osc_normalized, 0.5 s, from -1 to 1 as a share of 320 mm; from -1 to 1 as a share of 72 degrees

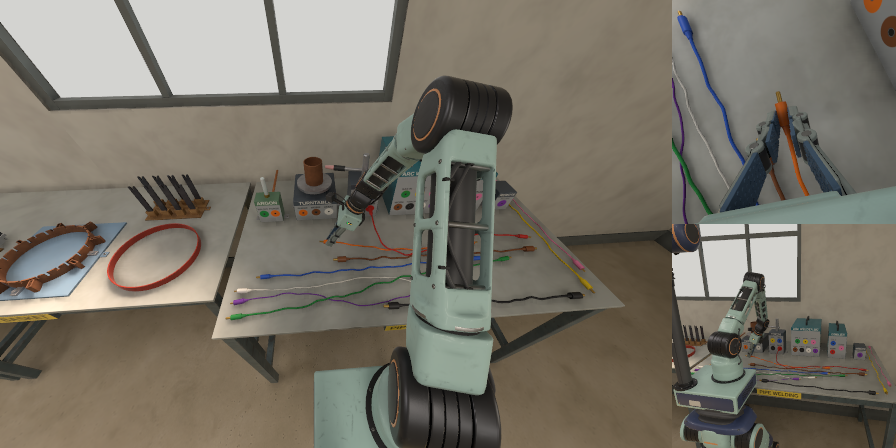R 537 110 844, 6 42 -91, 99 -16 0, 14. Base. Head -4 46. Camera 0 129 1481, 69 -5 -72, -7 -100 0

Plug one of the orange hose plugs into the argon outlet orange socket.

[0.119, 0.291, 0.073, -0.007, 0.000, -0.457, 1.00, 0.000, 0.000, 0.000, 0.000, 0.000]
